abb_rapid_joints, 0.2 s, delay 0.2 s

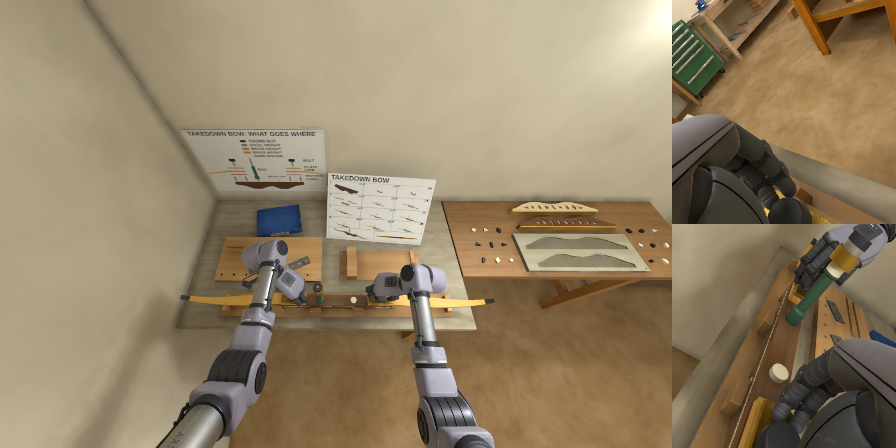R joints 13 -1 79 35 -86 -81, 462 -158 112, 0 -1 -100, 16 99 -1, 39, tips 15 19 124, 23 74 125, 5 73 125, -11 40 65, -27 38 59. L joints 28 -5 56 27 -102 -117, 464 152 114, 0 1 -100, 53 85 1, 40, tips 15 -19 124, 23 -74 125, 5 -74 125, -11 -40 66, -27 -37 59. Torso joints 719. Base. Head 0 58. Camera 229 0 968, 53 0 -85, 0 -100 0
T_ROB_R: MoveAbsJ [13.1,-1.5,79.1,34.7,-85.9,-81.0], vmax, fine, tool0;
T_ROB_R: g_MoveTo 39.3;
T_ROB_R: Set_thumb [15.5,19.2,124.0];
T_ROB_R: Set_index [22.9,73.6,125.2];
T_ROB_R: Set_middle [5.0,73.3,124.9];
T_ROB_R: Set_ring [-11.3,40.0,65.2];
T_ROB_R: Set_little [-27.0,37.6,58.9];
T_ROB_L: MoveAbsJ [28.0,-4.9,56.4,27.4,-102.3,-117.2], vmax, fine, tool0;
T_ROB_L: g_MoveTo 39.7;
T_ROB_L: Set_thumb [15.0,-19.3,124.0];
T_ROB_L: Set_index [23.0,-74.3,125.0];
T_ROB_L: Set_middle [5.0,-73.7,124.8];
T_ROB_L: Set_ring [-11.3,-40.0,65.7];
T_ROB_L: Set_little [-27.0,-37.4,58.6];
Set_torso [718.7];
Set_base [0.0,0.0,0.0];
Set_head [0.0,57.9];

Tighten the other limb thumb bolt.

T_ROB_R: MoveAbsJ [31.5,-5.5,49.5,24.0,-104.6,-127.2], vmax, fine, tool0;
T_ROB_R: g_MoveTo 38.1;
T_ROB_R: Set_thumb [15.3,20.6,124.1];
T_ROB_R: Set_index [22.8,72.6,125.2];
T_ROB_R: Set_middle [5.0,73.1,124.9];
T_ROB_R: Set_ring [-11.4,40.0,65.3];
T_ROB_R: Set_little [-27.1,37.5,59.3];
T_ROB_L: MoveAbsJ [9.9,-2.9,83.2,31.8,-80.5,-71.9], vmax, fine, tool0;
T_ROB_L: g_MoveTo 38.6;
T_ROB_L: Set_thumb [15.0,-20.4,124.0];
T_ROB_L: Set_index [23.4,-74.5,124.6];
T_ROB_L: Set_middle [5.0,-72.6,124.8];
T_ROB_L: Set_ring [-11.4,-40.0,65.3];
T_ROB_L: Set_little [-27.0,-37.4,59.3];
Set_base [-0.1,0.0,0.0];
